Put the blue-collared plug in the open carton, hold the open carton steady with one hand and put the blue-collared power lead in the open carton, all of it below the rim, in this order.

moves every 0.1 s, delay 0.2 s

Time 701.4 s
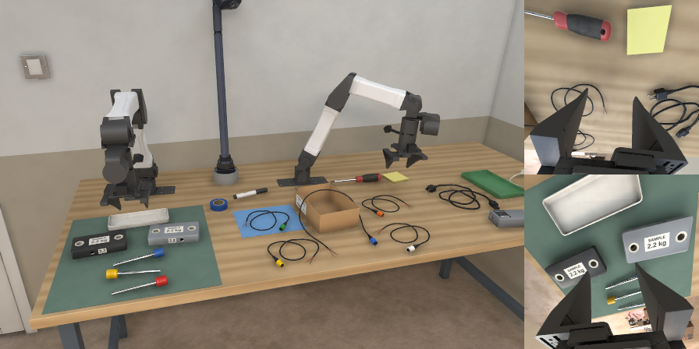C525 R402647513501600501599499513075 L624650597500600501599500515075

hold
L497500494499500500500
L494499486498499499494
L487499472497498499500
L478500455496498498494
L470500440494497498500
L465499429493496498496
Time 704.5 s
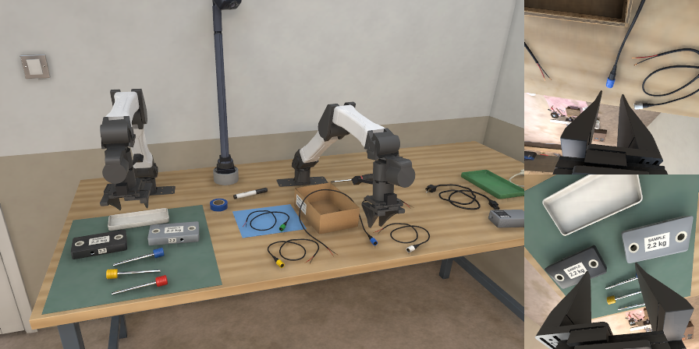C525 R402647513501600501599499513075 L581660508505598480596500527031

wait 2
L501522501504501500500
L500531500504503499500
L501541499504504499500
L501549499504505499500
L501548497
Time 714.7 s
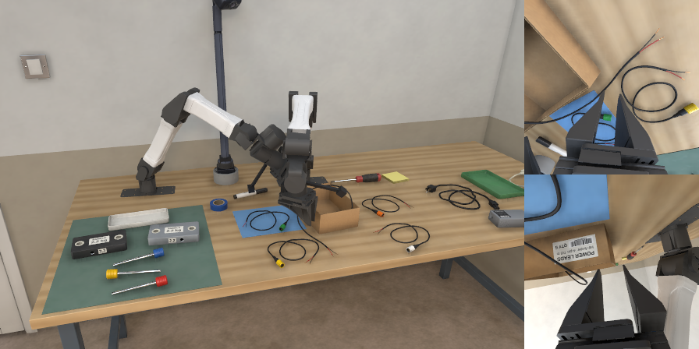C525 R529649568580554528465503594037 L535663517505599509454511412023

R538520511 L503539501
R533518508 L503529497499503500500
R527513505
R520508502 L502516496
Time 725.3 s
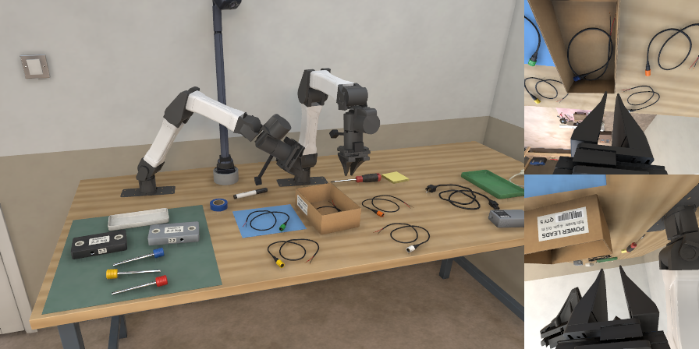C525 R529637567583550526467507594026 L567636547505599484598498520016

hold
hold
hold
hold
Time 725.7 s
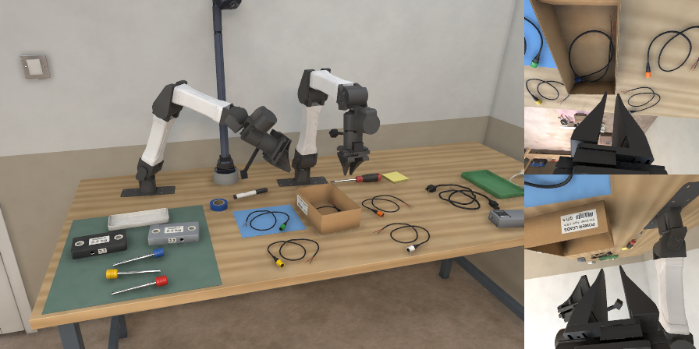C525 R520634564581552526466506594026 L567636548505599484598498520016

hold
hold
hold
hold
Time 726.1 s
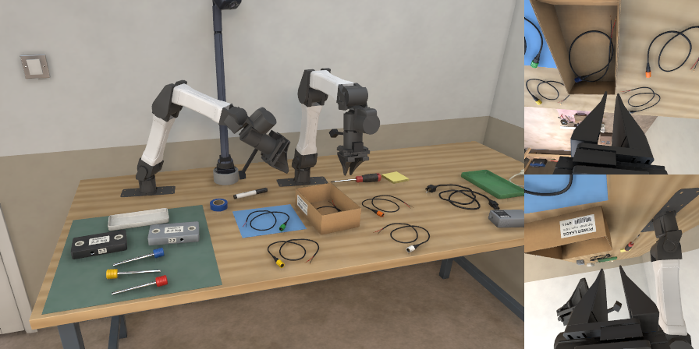C525 R520634564581553527466505594026 L567636548505599484598498520016

hold
hold
hold
hold
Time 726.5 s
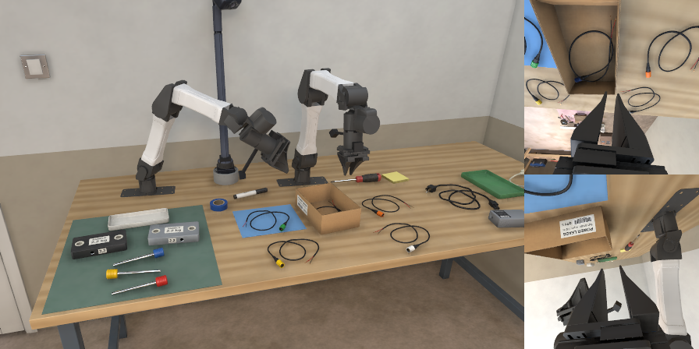C525 R520634564581553527465505594026 L567636548505599484598498520016

hold
hold
hold
hold
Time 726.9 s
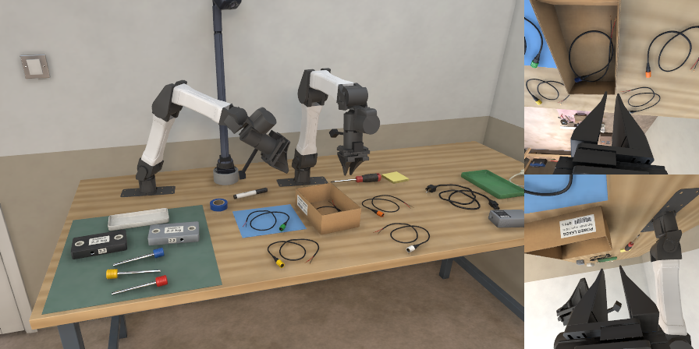C525 R520634564581553527465505594026 L567636548505599484598498520016

done
